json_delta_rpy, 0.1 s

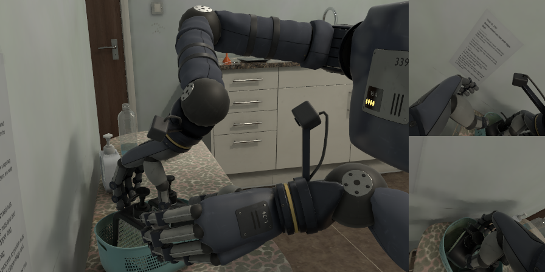R 554 -40 836, 10 0 -99, 79 -61 8, 63, tips 14 3 123, 21 82 125, 4 81 126, -12 81 121, -28 82 109. L 509 117 898, 56 -77 -30, -82 -58 -3, 67, tips 15 -6 125, 21 -87 126, 4 -88 125, -13 -87 122, -27 -88 110. Camera 555 565 1126, -19 -94 -27, -98 20 -3

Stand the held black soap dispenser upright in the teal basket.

{"right": {"position": {"x": 0.8, "y": -0.8, "z": 13.5}, "grip": 0.63, "thumb": {"thumb_x": 0.3, "thumb_y": 3.5, "thumb_z": 1.3}, "ring": {"ring_x": 0.0, "ring_y": -2.3, "ring_z": 0.0}, "little": {"little_x": 0.2, "little_y": -2.1, "little_z": 0.0}}}
